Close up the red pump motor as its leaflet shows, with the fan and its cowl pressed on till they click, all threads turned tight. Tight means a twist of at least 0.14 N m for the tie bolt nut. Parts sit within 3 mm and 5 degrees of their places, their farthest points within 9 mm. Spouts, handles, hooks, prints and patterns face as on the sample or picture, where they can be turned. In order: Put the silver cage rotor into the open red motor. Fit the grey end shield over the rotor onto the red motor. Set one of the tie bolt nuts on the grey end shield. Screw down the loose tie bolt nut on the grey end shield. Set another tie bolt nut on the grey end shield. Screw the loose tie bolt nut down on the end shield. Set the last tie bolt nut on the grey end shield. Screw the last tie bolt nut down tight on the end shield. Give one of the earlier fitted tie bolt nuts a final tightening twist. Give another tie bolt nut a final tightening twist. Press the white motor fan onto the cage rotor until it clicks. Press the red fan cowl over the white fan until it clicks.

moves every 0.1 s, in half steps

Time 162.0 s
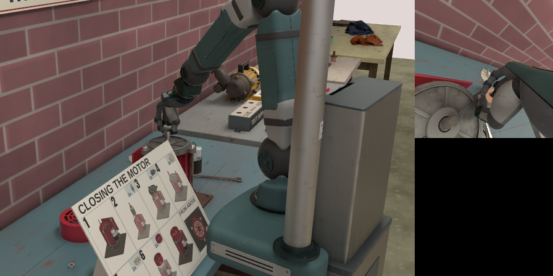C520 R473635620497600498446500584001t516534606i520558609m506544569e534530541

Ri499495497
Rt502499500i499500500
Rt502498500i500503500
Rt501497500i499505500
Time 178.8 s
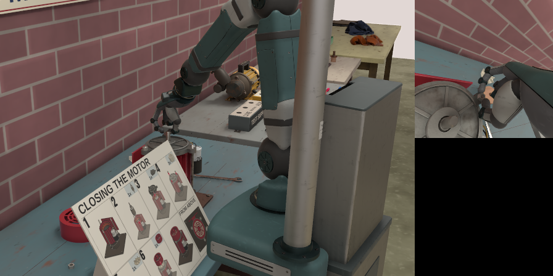C520 R473634620497600498446500584000t509537607i526555608m506544569e534530541

hold
Rt505504498i496495497
Rt505504497i496496497
Rt506504497i496496497
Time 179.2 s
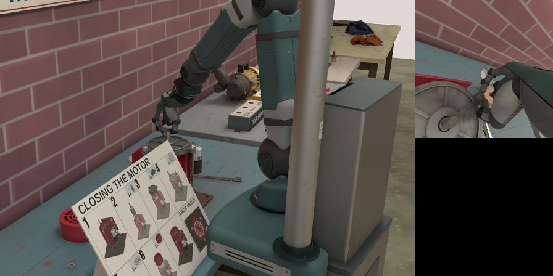C520 R473634620497600498446500584000t512535607i524557609m506544569e534530541

Rt506504497i496495497
Rt506505497i497495497
hold
Rt504505497
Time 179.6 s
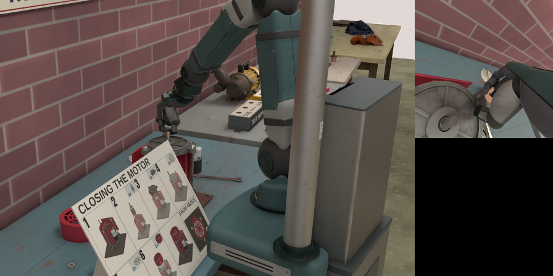C520 R473634620497600498446500584001t517534606i519558609m506544569e534530541

Rt502499500i499501500
Rt502498500i499504500
Rt501497500i499505500
Rt497498500i502503500
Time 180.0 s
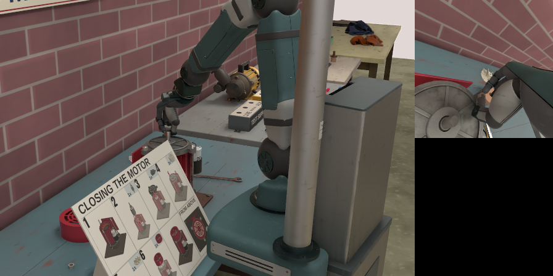C520 R473635620497600498446500584006t519532606i518562609m506544569e534530541

Rt493500500i507500500
Rt490501500i510497499
Rt491502500i508496499
Rt496503500i503495499
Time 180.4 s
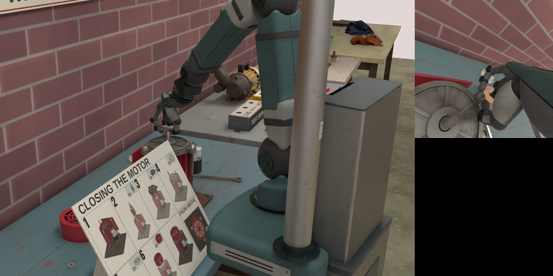C520 R473635620497600498446500584004t509533606i528560608m506544569e534530541

Rt501506499i498494499
Rt505508498i496493498
Rt505505499i496494498
Rt505504499
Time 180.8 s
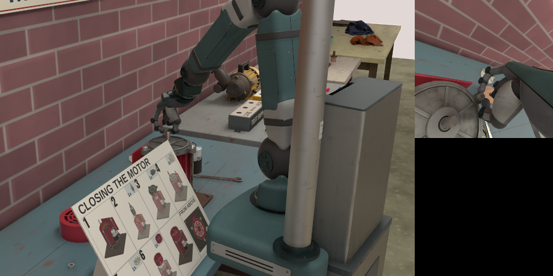C520 R473634620497600498446500584000t510537606i526556608m506544569e534530541

Ri496495497
Rt506504498
Rt506504498i495496497
Rt507504497
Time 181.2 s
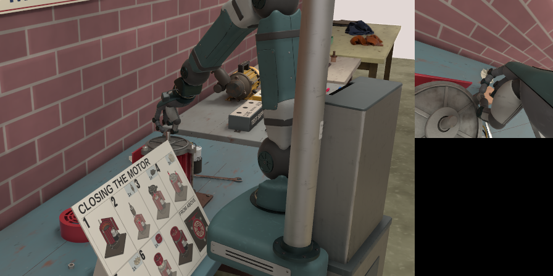C520 R473634620497600498446500584000t513535607i524557609m506544569e534530541

Ri496495497
Rt505505497
hold
Rt503499500i499500499
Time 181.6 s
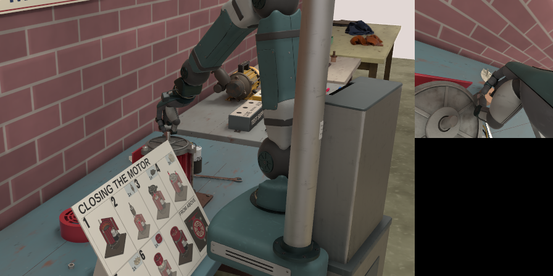C520 R473634620497600498446500584001t517535606i519558609m506544569e534530541

Rt503498499i499503499
Rt502497500i499505500
Rt499498500i501504500
Rt494499500i505501500
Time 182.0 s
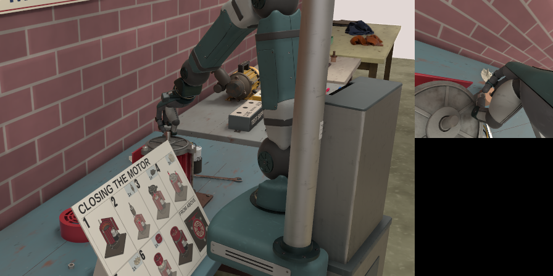C520 R473635620497600498446500584006t519532606i519562608m506544569e534530541

Rt490501500i508498500
Rt490502500i509496500
Rt494503500i505496499
Rt499505500i500494499
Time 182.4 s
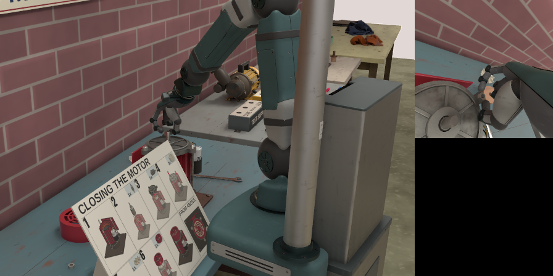C520 R473635620497600498446500584002t508534606i528558608m506544569e534530541

Rt503507499i496493498
Rt505507498i496493498
Rt505504499i496495498
hold
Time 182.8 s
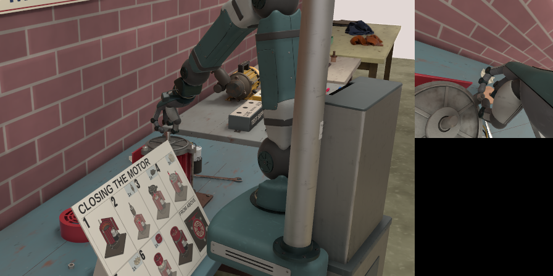C520 R473634620497600498446500584000t510537607i526556608m506544569e534530541

Rt506503498
Ri496495497
Rt507504497i496495497
Ri495495497
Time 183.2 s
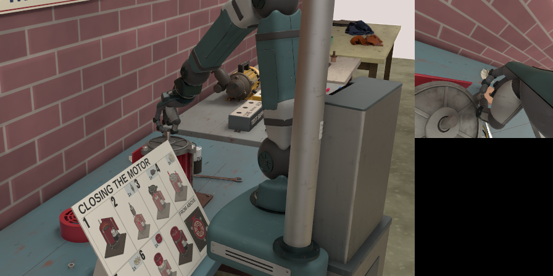C520 R473634620497600498446500584001t514535607i522557609m506544569e534530541

Rt506505497
Ri498495497
Rt504505497
Rt502499499i500502499
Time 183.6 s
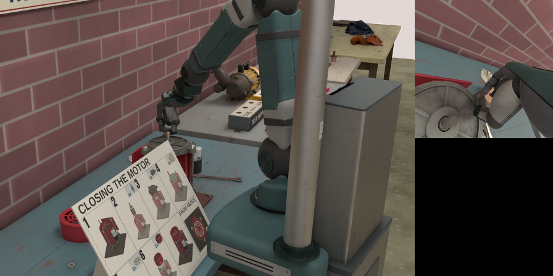C520 R473634620497600498446500584001t518534606i518558609m506544569e534530541

Rt502497499i499505499
Rt501497500i500505500
Rt496498500i503503500
Rt492500501i508499500
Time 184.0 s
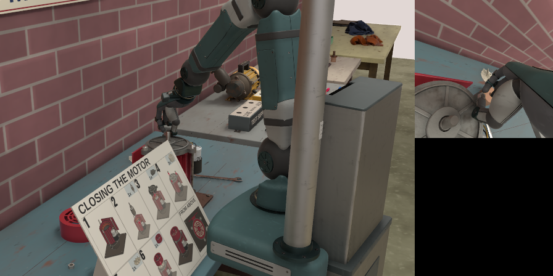C520 R473635620497600498446500584007t518532606i519562608m506544569e534530541

Rt489502501i509496500
Rt492503500i507495500
Rt497504499i502495499
Rt502506499i497494499
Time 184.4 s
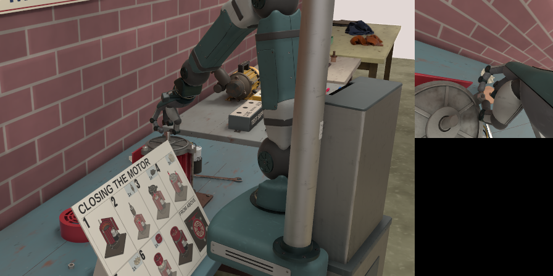C520 R473635620497600498446500584000t508535606i528557608m506544569e534530541

Rt505507499i496493498
Rt505505499i496495498
hold
R500502500t505503498
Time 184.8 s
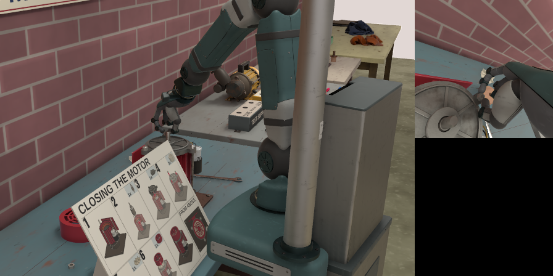C520 R473634620497600498446500584000t510536607i525556609m506544569e534530541

Rt506503498i497495497
Rt506504498i496495497
Rt507504498i496496497
Ri496495497
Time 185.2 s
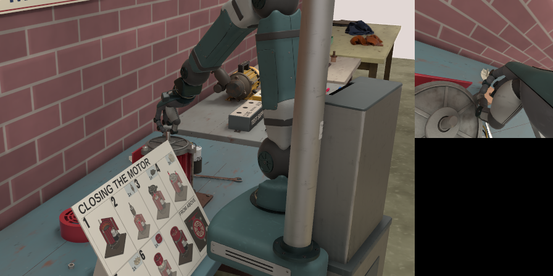C520 R473634620497600498446500584001t515535607i521557609m506544569e534530541

Rt505505497
Rt505505498i499495497
Rt502499499i499501499
Rt502498499i499504499
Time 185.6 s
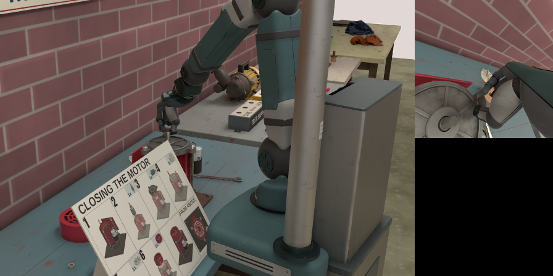C520 R473635620497600498446500584002t518534606i518558608m506544569e534530541

Rt501497500i499505500
Rt499498500i502503500
Rt494499500i506501500
Rt490501500i509498500
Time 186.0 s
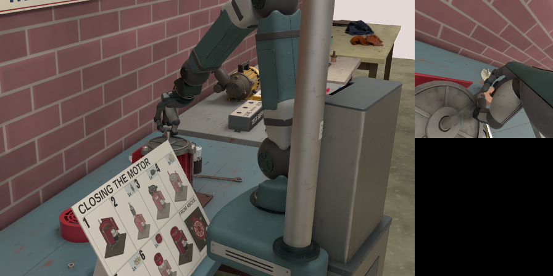C520 R473635620497600498446500584006t517532606i521562608m506544569e534530541

Rt489502500i508496500
Rt494503500i504495499
Rt500505500i499494499
Rt505507499i496493498
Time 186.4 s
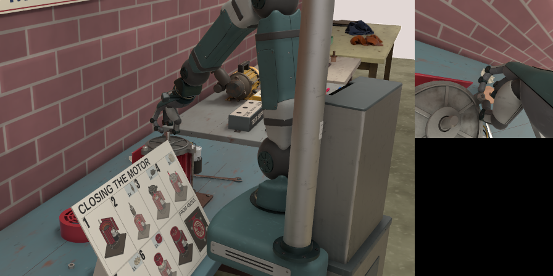C520 R473635620497600498446500584000t508536606i527556608m506544569e534530541

Rt506506499i496494498
hold
Rt505504498
Rt505503498i496495497
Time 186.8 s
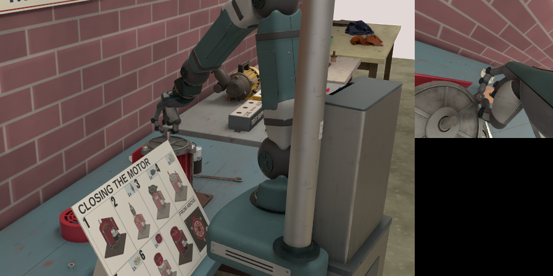C520 R473634620497600498446500584000t510537607i526556609m506544569e534530541

Rt506503498i495496497
Rt506504497
Rt506504497i496495497
Rt506505497
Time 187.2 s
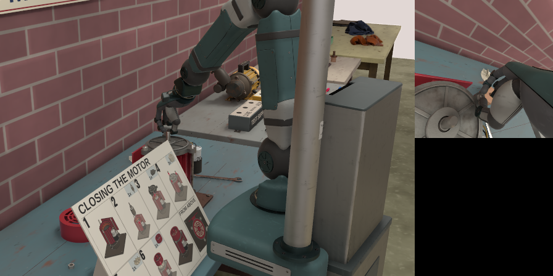C520 R473635620497600498446500584001t516535606i520558609m506544569e534530541

hold
Rt503499500i499500499
Ri499502500
Rt502497500i499505500
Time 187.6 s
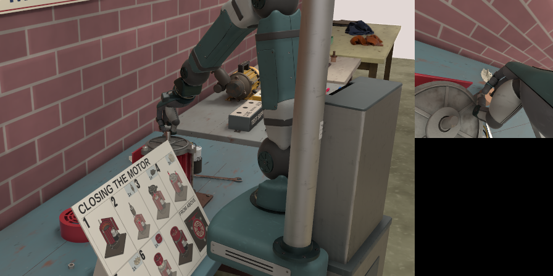C520 R473635620497600498446500584003t519534606i518559608m506544569e534530541

Rt500498500i501504500
Rt495499500i504502500
Rt491501500i508499500
Rt489502500i509497500
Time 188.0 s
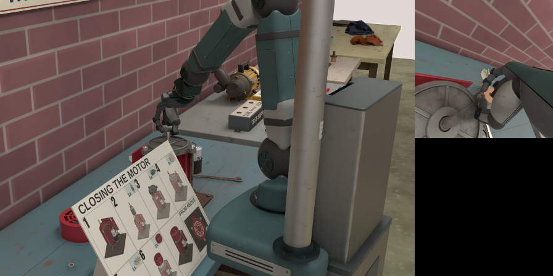C520 R473635620497600498446500584005t513533606i524561609m506544569e534530541

Rt493502500i506496499
Rt498504500i501494499
Rt503506499i497493498
Rt505507498i495492498
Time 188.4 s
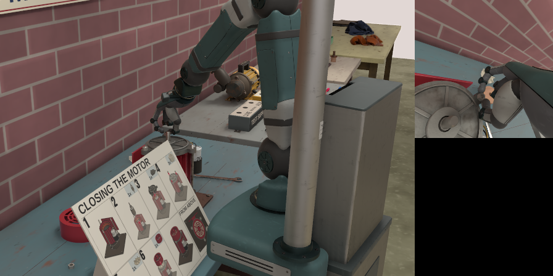C520 R473635620497600498446500584000t509537606i527555608m506544569e534530541

Rt505504499i496495498
hold
Rt505504498i497495497
Rt506504497i497496497
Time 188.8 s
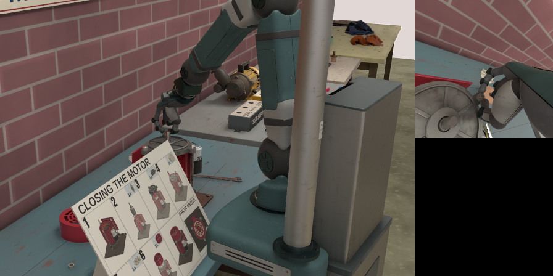C520 R473634620497600498446500584000t511536607i525556609m506544569e534530541

Rt506504497i496496497
Rt506504497
Rt506505497i497495497
Ri498495497
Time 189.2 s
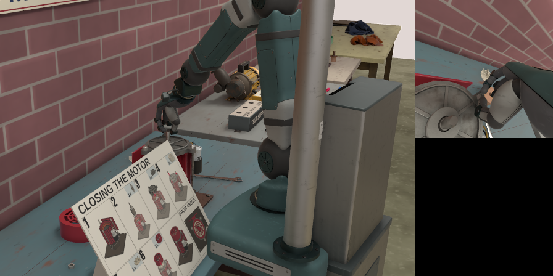C520 R473635620497600498446500584001t516535606i521558609m506544569e534530541

Rt504505498
Rt502499500i498501500
Rt502498500i499504500
Rt501497500i499505500
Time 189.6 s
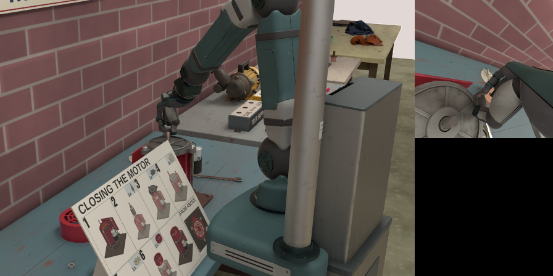C520 R473635620497600498446500584004t519533606i518560609m506544569e534530541

Rt498498500i503503500
Rt493500500i507500500
Rt489501500i509497500
Rt490502500i507496499
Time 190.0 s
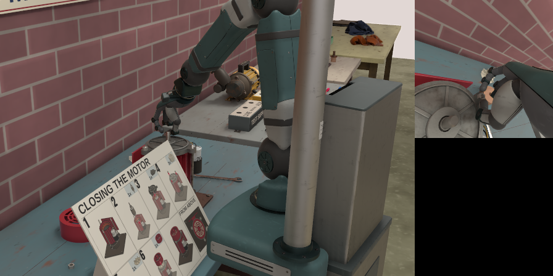C520 R473635620497600498446500584005t512532606i525561609m506544569e534530541

Rt496503500i503495499
Rt502506499i499494498
Rt505507498i496493498
Rt506505499i496494498
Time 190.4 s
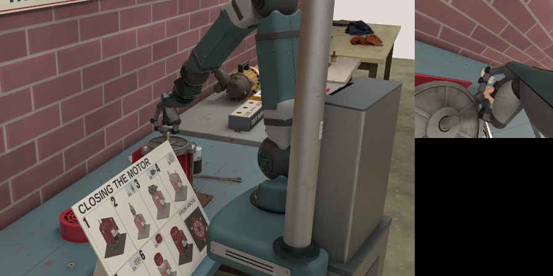C520 R473635620497600498446500584000t509537606i527555608m506544569e534530541

hold
hold
Rt505504498i496496497
Rt506504497i495496497
